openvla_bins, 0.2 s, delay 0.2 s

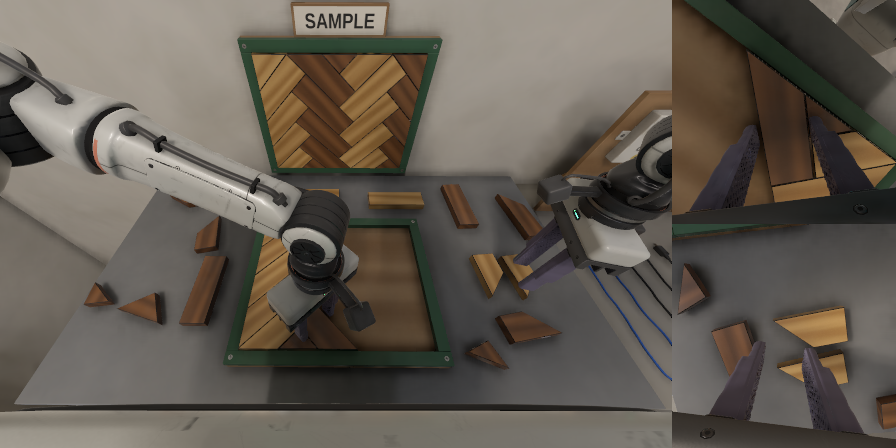R 345 86 437, 0 62 78, 26 -76 60, 40. L -38 177 443, -7 67 74, -70 49 -51, 54. Base. Head 0 52. Camera 499, 0 -62 -78

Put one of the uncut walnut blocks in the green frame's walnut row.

128 116 140 128 142 145 117 126 129 126 128 128 128 108 128 128 128 128 128
